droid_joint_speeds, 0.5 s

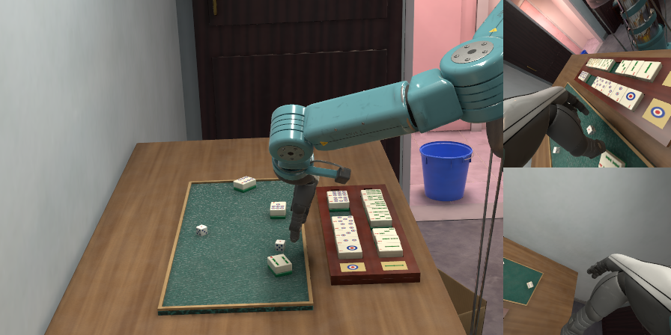R joints 124 -2 -59 66 68 -114 61, 469 24 1391, 0 0 -100, 100 0 0, 96, tips 15 -12 123, 21 106 124, 4 106 125. L joints 30 70 -41 78 114 -64 -99, 416 437 872, 15 2 -99, -13 99 0, 38, tips 15 -11 124, 15 -83 126, 6 -44 74. Torso joints 358. Base. Camera 33 1584 1424, 35 -87 -35, -93 -36 -5

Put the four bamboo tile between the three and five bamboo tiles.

[0.00, 0.00, 0.00, 0.00, 0.00, 0.00, 0.00, 0.00, 0.000, 0.000, 0.000, 0.000, 0.000, 0.000, 0.000, 0.000, 0.000, -0.30, 0.20, 0.04, 0.13, 0.02, 0.83, 0.68, 0.61, 0.000, 0.000, 0.000, 0.000, 0.000, 0.000, 0.000, 0.000, 0.000, 0.000, 0.000, 0.000, 0.000]
